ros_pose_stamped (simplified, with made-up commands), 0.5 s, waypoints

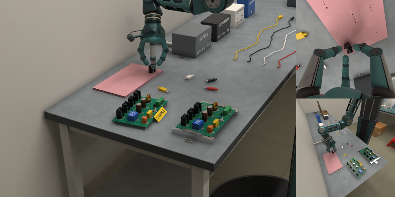R 469 -43 48, 0 0 -100, 24 -97 0, 31, tips 0 -20 153, 27 16 153, -17 10 152. Base. Camera -13 1522 763, 27 -84 -47, -96 -29 -4
pose: {position: {x: 0.4689, y: -0.0435, z: 0.0478}, orientation: {x: -0.993, y: -0.120, z: 0.000, w: 0.001}}
gripper: {position: 0.0309}
thumb: {thumb_x: 0.0000, thumb_y: -0.0197, thumb_z: 0.1526}
index: {index_x: 0.0272, index_y: 0.0157, index_z: 0.1526}
middle: {middle_x: -0.0174, middle_y: 0.0100, middle_z: 0.1525}
base: {forward: 0.0000, left: 0.0000, turn_left: 0.000}

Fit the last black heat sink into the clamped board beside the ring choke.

pose: {position: {x: 0.4685, y: -0.0437, z: 0.0379}, orientation: {x: -0.993, y: -0.121, z: -0.001, w: 0.001}}
gripper: {position: 0.0293}
thumb: {thumb_x: 0.0000, thumb_y: -0.0173, thumb_z: 0.1531}
index: {index_x: 0.0253, index_y: 0.0148, index_z: 0.1530}
middle: {middle_x: -0.0153, middle_y: 0.0091, middle_z: 0.1530}
